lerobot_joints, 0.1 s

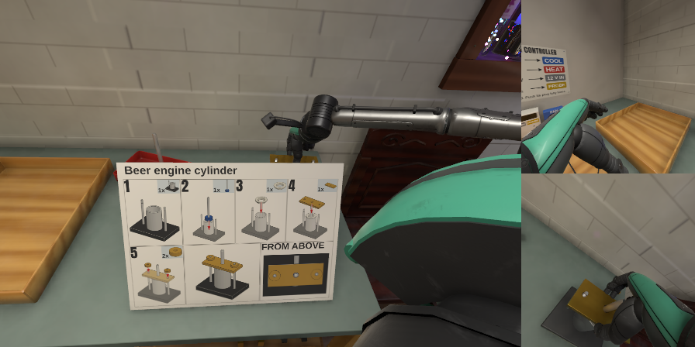R joints 61 96 -72 113 49 -58 74, 441 -505 138, 1 -2 -100, 77 -64 2, 52, tips 15 12 124, 24 79 126, 7 79 126, -10 43 56, -22 41 51. L joints -9 10 12 137 20 -50 36, 485 249 204, 61 -41 -67, -78 -48 -41, 96, tips 15 12 123, 21 -106 124, 4 -106 125, -13 -107 122, -28 -104 102. Torso joints 273. Base. Head -41 37. Camera 107 -58 556, 54 -53 -66, -65 -75 6
{"right_j1.pos": 61.2, "right_j2.pos": 96.0, "right_j3.pos": -71.7, "right_j4.pos": 113.1, "right_j5.pos": 48.6, "right_j6.pos": -58.5, "right_j7.pos": 74.0, "right_grip.pos": 54, "right_thumb_x.pos": 15.0, "right_thumb_y.pos": 12.1, "right_thumb_z.pos": 124.4, "right_index_x.pos": 23.7, "right_index_y.pos": 79.2, "right_index_z.pos": 125.5, "right_middle_x.pos": 6.5, "right_middle_y.pos": 79.2, "right_middle_z.pos": 125.6, "right_ring_x.pos": -10.1, "right_ring_y.pos": 43.2, "right_ring_z.pos": 55.7, "right_little_x.pos": -21.6, "right_little_y.pos": 41.4, "right_little_z.pos": 51.2, "left_j1.pos": -9.4, "left_j2.pos": 9.8, "left_j3.pos": 12.2, "left_j4.pos": 136.6, "left_j5.pos": 19.7, "left_j6.pos": -49.9, "left_j7.pos": 35.7, "left_grip.pos": 100, "left_thumb_x.pos": 15.0, "left_thumb_y.pos": 12.0, "left_thumb_z.pos": 123.1, "left_index_x.pos": 21.1, "left_index_y.pos": -105.6, "left_index_z.pos": 124.2, "left_middle_x.pos": 4.0, "left_middle_y.pos": -106.2, "left_middle_z.pos": 125.3, "left_ring_x.pos": -12.6, "left_ring_y.pos": -106.9, "left_ring_z.pos": 121.5, "left_little_x.pos": -28.1, "left_little_y.pos": -104.4, "left_little_z.pos": 102.2, "t1.pos": 273.1, "forward.pos": 0.0, "left.pos": 0.0, "turn_left.pos": 0.0, "pan.pos": -41.1, "tilt.pos": 36.9}

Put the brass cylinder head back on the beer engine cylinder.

{"right_j1.pos": 60.8, "right_j2.pos": 95.9, "right_j3.pos": -71.9, "right_j4.pos": 113.0, "right_j5.pos": 48.1, "right_j6.pos": -58.1, "right_j7.pos": 74.5, "right_grip.pos": 39, "right_thumb_x.pos": 16.8, "right_thumb_y.pos": 42.2, "right_thumb_z.pos": 118.2, "right_index_x.pos": 22.5, "right_index_y.pos": 64.4, "right_index_z.pos": 122.8, "right_middle_x.pos": 6.0, "right_middle_y.pos": 63.4, "right_middle_z.pos": 121.7, "right_ring_x.pos": -10.4, "right_ring_y.pos": 42.6, "right_ring_z.pos": 55.6, "right_little_x.pos": -21.2, "right_little_y.pos": 41.3, "right_little_z.pos": 51.3, "left_j1.pos": -9.4, "left_j2.pos": 9.8, "left_j3.pos": 12.2, "left_j4.pos": 136.6, "left_j5.pos": 19.7, "left_j6.pos": -49.9, "left_j7.pos": 35.7, "left_grip.pos": 100, "left_thumb_x.pos": 15.0, "left_thumb_y.pos": 11.9, "left_thumb_z.pos": 123.1, "left_index_x.pos": 21.1, "left_index_y.pos": -105.6, "left_index_z.pos": 124.2, "left_middle_x.pos": 4.0, "left_middle_y.pos": -106.2, "left_middle_z.pos": 125.3, "left_ring_x.pos": -12.6, "left_ring_y.pos": -106.9, "left_ring_z.pos": 121.5, "left_little_x.pos": -28.1, "left_little_y.pos": -104.4, "left_little_z.pos": 102.2, "t1.pos": 273.2, "forward.pos": -0.1, "left.pos": 0.0, "turn_left.pos": 0.0, "pan.pos": -41.1, "tilt.pos": 36.9}
